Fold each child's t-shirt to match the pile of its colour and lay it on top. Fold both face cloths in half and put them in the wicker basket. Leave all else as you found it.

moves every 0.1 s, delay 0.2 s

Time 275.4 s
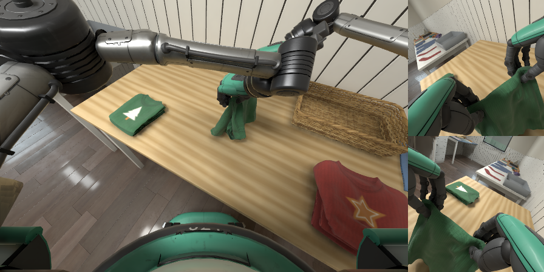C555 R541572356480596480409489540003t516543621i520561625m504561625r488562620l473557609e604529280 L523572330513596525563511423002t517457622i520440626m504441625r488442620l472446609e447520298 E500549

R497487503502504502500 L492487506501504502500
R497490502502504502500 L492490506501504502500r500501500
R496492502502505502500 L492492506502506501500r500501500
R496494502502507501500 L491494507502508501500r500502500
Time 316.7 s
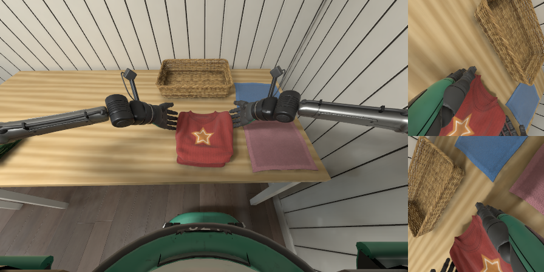C555 R514593341407525525535579551030t555604574i527644597m504654602r482644597l460623585e614541267 L484593337593525526535422448030t555396574i527356597m505347602r482355597l461377585e380546263 E500549

R492500499 L507500500
R491499499 L508500500500500501500
R491500500500500499500 L508501500
R491500499 L508500500500500501500r500501501
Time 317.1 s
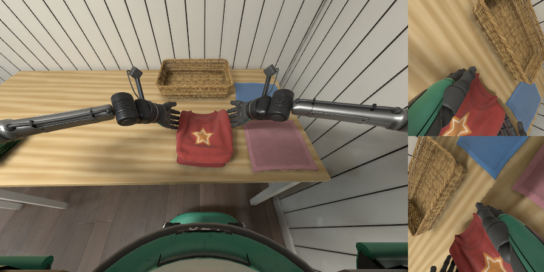C555 R510593341407527525536578551030t555604574i527644597m504654602r482645597l460623585e613542270 L487593337593527526537423448030t555396574i527356597m505347602r482354596l461377585e382547265 E500549

R490501499500499499500 L508500500500500501500
R490501499r500499502 L508501501500500501500r499502502
R490501499500500500500 L507501501r499502502
R492501499r499498503e495507504 L506501500499500501500r499502502
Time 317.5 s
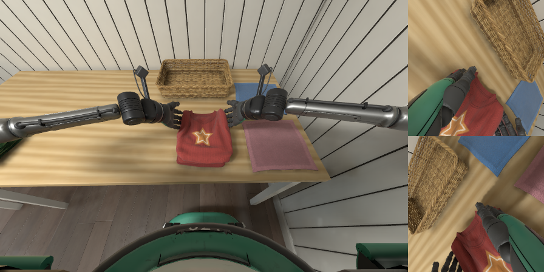C555 R506594341408529525538577551030t555604574i527644597m504654602r483647594l460623585e610542273 L490593337592529526539424448030t555396574i527356597m505347602r483355597l461377585e384548268 E500549

R492501499500500500500r498496505e496509503 L506501500
R492501500e496509503 L505500500500500500500
R493501500500500500500r497495506e497508502 L504500501500500500500
Rr497495506 L503500500500500500500
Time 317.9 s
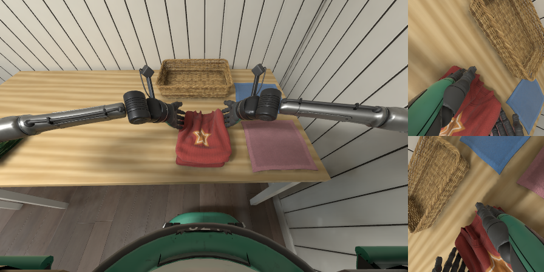C555 R503594341408531525540576551030t555604574i527644597m504654602r484648594l460623585e608545274 L492594337591531526540424449030t555396574i527356597m505347602r483356598l461377585e386548270 E500549

Rr496495506 L501500500r499501501
Rr497495506 Lr499500501
Rr497494506
Rr497494506
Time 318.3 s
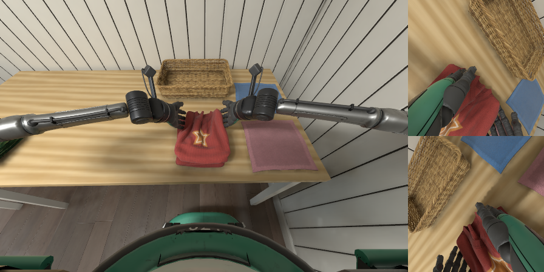C555 R503594341409532526541575552030t555604574i527644597m504654602r483646596l460623585e608546275 L493594337591531526541424449030t555396574i527356597m505347602r482355598l461377585e386549271 E500549

Rr498496503 Lr499499499
Rr499499501 Lr499498497
hold
Rr500501499 Lr499498497
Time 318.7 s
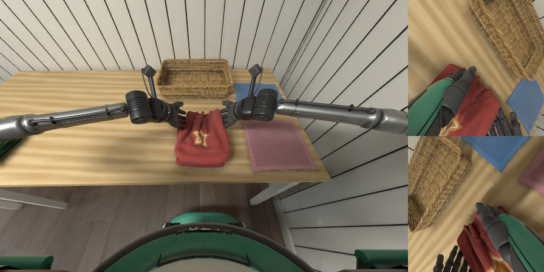C555 R503594341408531525540576551030t555604574i527644597m504654602r481640603l460623585e608546275 L493594337591531526540424449030t555396574i527356597m505347602r482356599l461377585e387549271 E500549

Lr499498497
R501499500r501502498 L499499500r499497496
R502498500r501504496 L498498500500500500500r499497495
R504497500500500499500r501504495 L497497500r498497494
R505496500r501503497 L496497500500500501500r499498495
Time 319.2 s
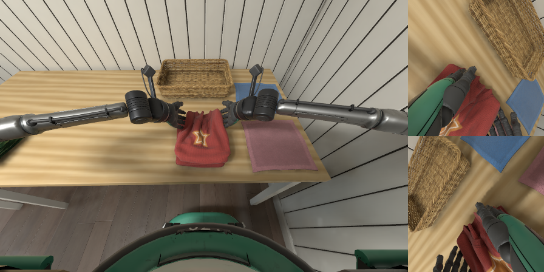C555 R503594341408531525540576551030t555604574i527644597m504654602r482642600l460623585e608546274 L493593337591531526541424449030t555396574i527356597m505347602r482356599l461377585e386548270 E500549

R506495500 L495496499r500498496
R507495501 L494495499r501499498
R508494501 L493494500r501500501
R509493500500500499500 L492494500
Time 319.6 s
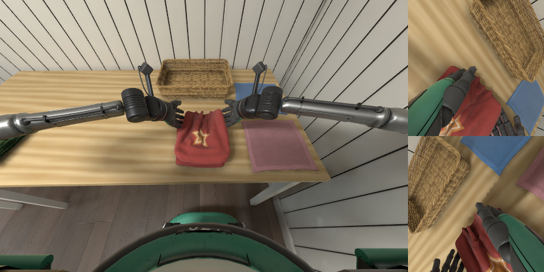C555 R506592341409532525541576551030t555604574i527644597m504654602r482645597l460623585e610545273 L490592337591532526541425449030t555396574i527356597m505347602r482354595l461377585e385547269 E500549

R511492500 L490492499e493490493
R512491500 L489490499r500501501e493490492
R513490501 L488489499
R513489501 L488490499
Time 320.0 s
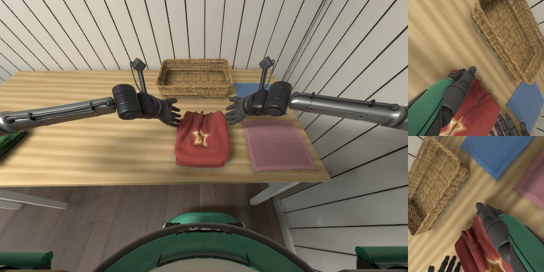C555 R510589341409533525541575551030t555604574i527644597m504654602r482645597l460623585e613542270 L486589337591532526541425449030t555396574i527356597m505347602r482355597l461377585e382544266 E500549

R512489501 L488489500
R510488501 L489488499
R510487501 L489487499
R509487500 L490486499
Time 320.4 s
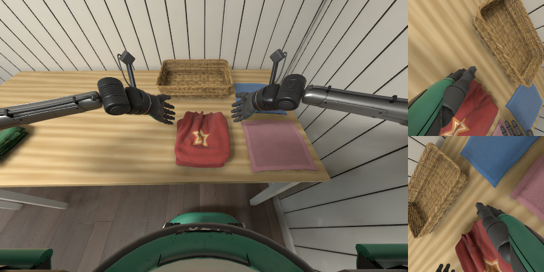C555 R515584342409532525541576551030t555604574i527644597m504654602r482645597l460623585e615540266 L481584336591532526541425449030t555396574i527356597m505347602r482355597l461377585e379542262 E500549

R509488500 L491488499
R507489500 L492490500
R504493500 L495493500
hold
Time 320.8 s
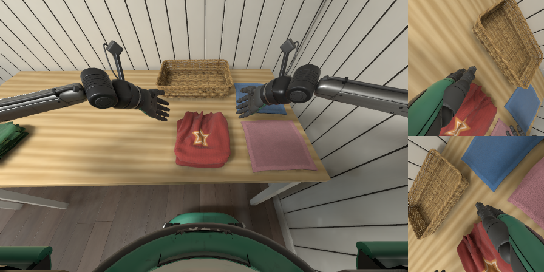C555 R519579342409532525541576551030t555604574i527644597m504654602r482645597l460623585e617538263 L477579336591532526541425449030t555396574i527356597m505347602r482355597l461377585e377540258 E500549

hold
R500500501
L502500500500500497500
L506501500500500494500
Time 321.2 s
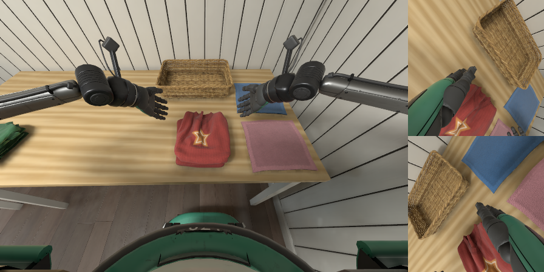C555 R519579342409532525541576551030t555604574i527644597m504654602r482645597l460623585e617538263 L477578336591532526541425449030t555396574i527356597m505347602r482355597l461377585e377539258 E500549

L509501500501500493500
L511501501501500493500
L512502501500500494500
L513502501500500494500
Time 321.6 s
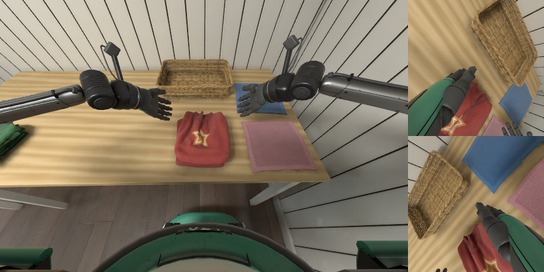C555 R519579342409532525541576551030t555604574i527644597m504654602r482645597l460623585e617538263 L480579336594523526534422448030t555396574i527356597m505347602r482355597l461377585e377541258 E500549

L513502501501500493500
L513502500501500493500
L512502500500500493500
L510502500500500493500
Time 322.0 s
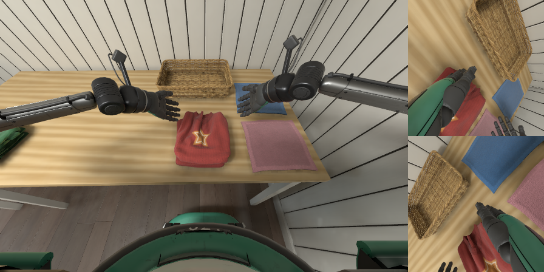C555 R519579342409532525541576551030t555604574i527644597m504654602r482645597l460623585e617538263 L486579337596514526526419448030t555396574i527356597m505347602r482355597l461377585e379544261 E500549

L507502500500500493500
L505503500501500494500
L502505500501500495500
L501506500500500497500
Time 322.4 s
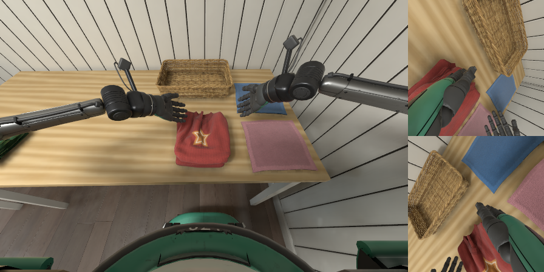C555 R519579342409532525541576551030t555604574i527644597m504654602r482645597l460623585e617538263 L490580337596504526518417447030t555396574i527356597m505347602r482355597l461377585e380547262 E500549

L500509499500500498500
L500511499
L500512500500500499500
L500511500500500498500e501511498
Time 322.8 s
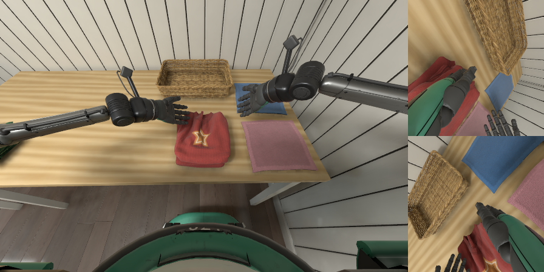C555 R519579342409532525541576551030t555604574i527644597m504654602r482645597l460623585e617538263 L490584337597500526514417447030t555396574i527356597m505347602r482355597l461377585e380549261 E500549

L500509500e500512496
L500506500500500499500e501509497
L500502500500500499500
R501500499
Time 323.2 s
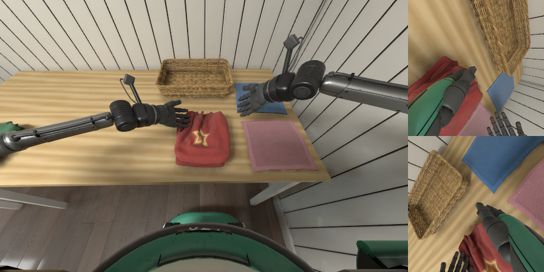C555 R519578342409532525541576551030t555604574i527644597m504654602r482645597l460623585e617538263 L490587337597498526512416447030t555396574i527356597m505347602r482355597l461377585e381553260 E500549

hold
hold
hold
hold
hold
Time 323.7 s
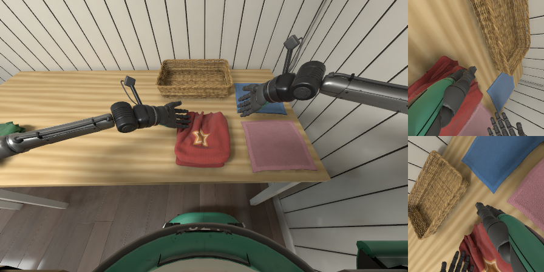C555 R519578342409532525541576551030t555604574i527644597m504654602r482645597l460623585e618538263 L490587337597497526512416447030t555396574i527356597m505347602r483355598l461377585e381553260 E500549

hold
L500500501
hold
hold
Lr499499499
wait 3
L499500500
L498500500
L497500499e499504496
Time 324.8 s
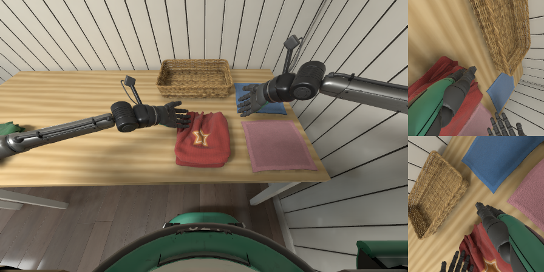C555 R519578342409532525541576551030t555604574i527644597m504654602r482645597l460623585e618538263 L490587337597497526512416447030t555396574i527356597m505347602r482355598l461377585e381553260 E500549

L496500499e498505494
L494501499e498501495
L493501500e497497496
L493500500e497496496
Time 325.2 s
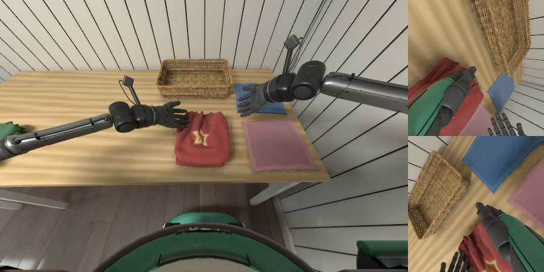C555 R519578342409532525541576551030t555604574i527644597m504654602r482645597l460623585e618538263 L488588337597497526512416447030t555396574i527356597m505347602r482355597l461377585e380554258 E500549

L493500500e497496496
L493500499e497496496
L492500499r501500500e496495496
L493499499
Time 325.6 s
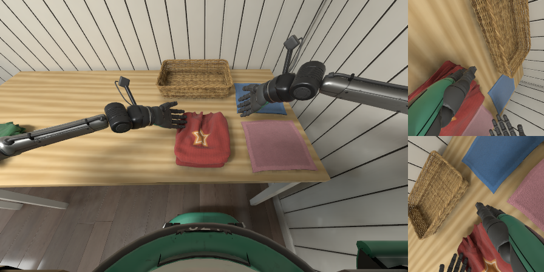C555 R519579342409532525541576551030t555604574i527644597m504654602r482645597l460623585e617538263 L485588337597497526512416447030t555396574i527356597m505347602r482355597l461377585e379552257 E500549

L493499500
L494500499
L495500499
L496498500500500501500
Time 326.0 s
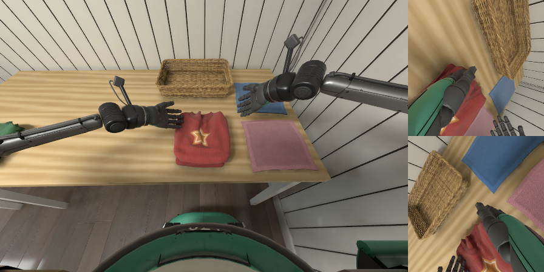C555 R519578341409532525541576551030t555604574i527644597m504654602r482645597l460623585e618538263 L482588336596497526512416447030t555396574i527356597m505347602r483355597l461377585e377550255 E500549

L497495500500500502500
L497491500500500503500
L497489500500500503500
L498487499500500503500
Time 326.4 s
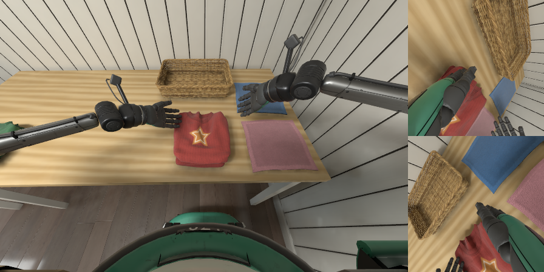C555 R519578341409532525541576551030t555604574i527644597m504654602r482645597l460623585e618538263 L480586336597500526514416447030t555396574i527356597m505347602r483355597l461377585e377549254 E500549

L498486499500500503500
L497486500500500503500
L497486500500500503500
L495487500500500504500
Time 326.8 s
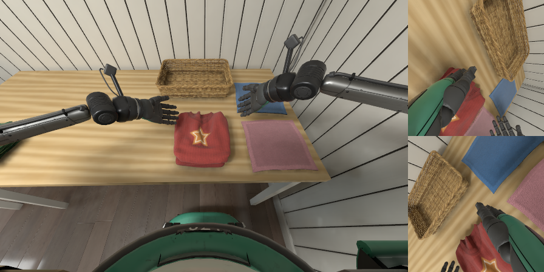C555 R519578341409532525541576551030t555604574i527644597m504654602r482645597l460623585e618538263 L479580336596505526518417447030t555396574i527356597m505347602r483355597l461377585e376546253 E500549

L493488499499500505500
L492488499499500506500
L491488499500500506500
L491490500500500506500
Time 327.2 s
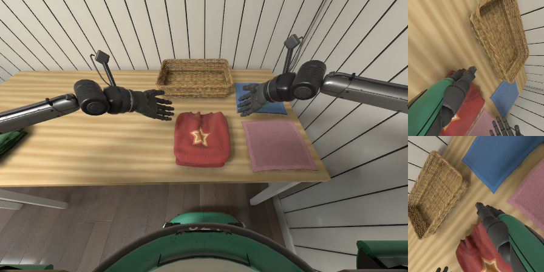C555 R519578341409532525541576551030t555604574i527644597m504654602r482645597l460623585e618538263 L476575336596512526525418448030t555396574i527356597m505347602r483355597l461377585e375543252 E500549

L493492500500500505500
L497495500500500503500
hold
hold
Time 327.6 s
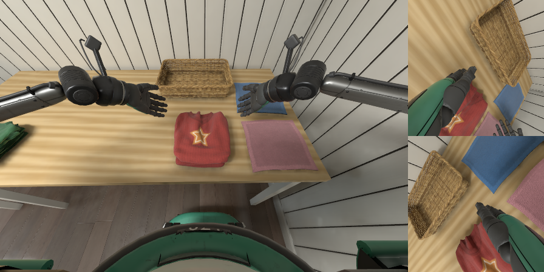C555 R519578341409532525541576551030t555604574i527644597m504654602r482645597l460623585e618538263 L473572336595519527531420448030t555396574i527356597m505347602r483355597l461377585e374542251 E500549

hold
Lt503502501i499502502m500500501
Lt519519512i498510511m500506507r500502503
Lt521548530i496521519m499522517r501511510l501503504
Lt500576544i495529522m499531519r503520516l504507508
Lt456589539i496528517m499536515r504529519l509513513
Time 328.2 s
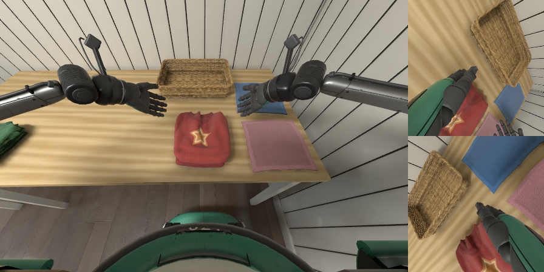C555 R519578341409532525541576551030t555604574i527644597m504654602r482645597l460623585e618538263 L473572336595519527531420448035t567406580i526362603m505350606r483356599l461377585e374542251 E500549

Lt445570521m500526508r503526513l510514512
Lm500515503r502516507
Lt482519497r501508503l503506505
Lt490508498
